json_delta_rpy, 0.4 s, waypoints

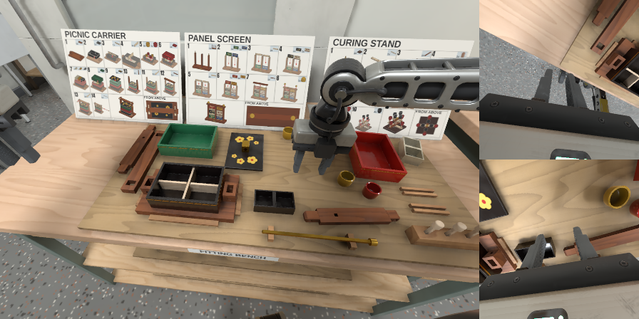R 402 -232 93, 1 1 -100, -27 -96 -1, 49. L 439 330 193, -1 -1 -100, 0 -100 1, 24. Base. Head -10 46. Camera 119 -14 449, 68 -12 -72, -17 -98 0

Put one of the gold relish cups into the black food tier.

{"right": {"position": {"x": -2.1, "y": -118.7, "z": -19.4}, "rotation": {"roll": -0.4, "pitch": 0.1, "yaw": 0.0}}, "left": {"position": {"x": 0.2, "y": 0.1, "z": 0.2}}, "head": {"pan": -0.1, "tilt": 0.0}}
